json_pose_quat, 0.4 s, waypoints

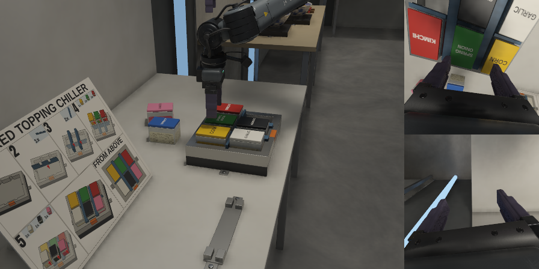R 255 -194 296, 0 0 -100, 0 100 0, 94. L 176 417 133, 0 0 -100, 5 100 0, 78. Base. Camera 58 1447 594, 13 -87 -47, -99 -14 -2
{"right": {"position": [0.255, -0.194, 0.296], "rotation": [0.000, 0.000, 1.000, 0.000], "gripper": 0.094}, "left": {"position": [0.176, 0.417, 0.133], "rotation": [0.002, 0.023, 1.000, 0.001], "gripper": 0.078}, "base": [0.000, 0.000, 0.000]}

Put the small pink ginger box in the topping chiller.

{"left": {"position": [0.294, 0.325, 0.132], "rotation": [0.001, -0.047, 0.999, -0.003]}}
